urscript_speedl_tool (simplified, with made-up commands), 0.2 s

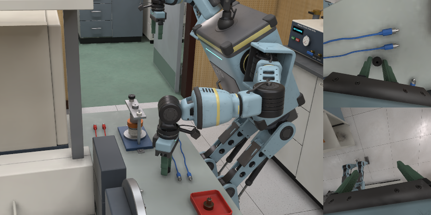R -5 501 2011, 0 100 0, -30 0 95, 110. L 44 701 1065, 0 100 0, -28 0 -96, 30. Base. Camera 716, 2 42 91, 100 -4 0

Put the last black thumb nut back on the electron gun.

right: speedl(in_tool([0.000, 0.000, 0.000, 0.00, 0.00, 0.00]), a=5)
right: rq_move(0)
left: speedl(in_tool([0.000, 0.000, 0.000, 0.00, 0.00, 0.00]), a=5)
left: rq_move(218)
set_base([0.000, 0.000, 0.00])
